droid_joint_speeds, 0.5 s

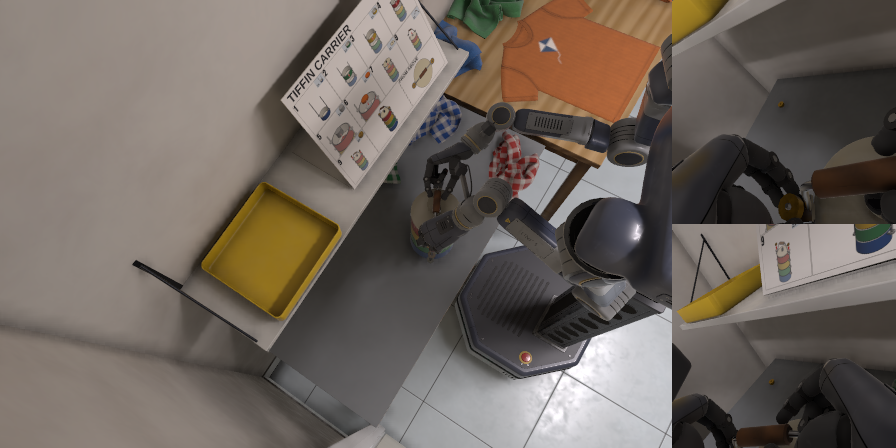R joints -31 3 13 86 65 -54 -2, 403 106 301, -31 85 -44, 94 34 1, 9, tips 15 29 125, 15 64 125, 6 43 74, -10 40 66, -21 39 60. L joints 36 -19 -49 115 -45 -82 58, 354 197 256, 0 -1 -100, -64 -77 1, 15, tips 15 -31 124, 24 -62 126, 6 -61 124, -9 -40 60, -21 -39 54. Torso joints 843. Base. Camera 207 579 1484, 29 -21 -93, -82 -55 -13

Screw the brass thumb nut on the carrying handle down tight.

[0.00, 0.00, 0.00, 0.00, 0.00, 0.00, 0.00, 0.90, 0.000, 0.000, 0.000, 0.000, 0.000, 0.000, 0.000, 0.000, 0.000, 0.000, 0.000, 0.000, 0.000, 0.000, 0.000, -0.29, -0.21, 0.67, 0.21, 0.71, 0.60, -1.22, 0.99, 0.000, 0.001, 0.001, 0.000, 0.000, 0.000, 0.000, 0.000, 0.001, -0.002, -0.002, -0.002, -0.001, -0.002, -0.004, 0.000, 0.000, 0.000, 0.000]
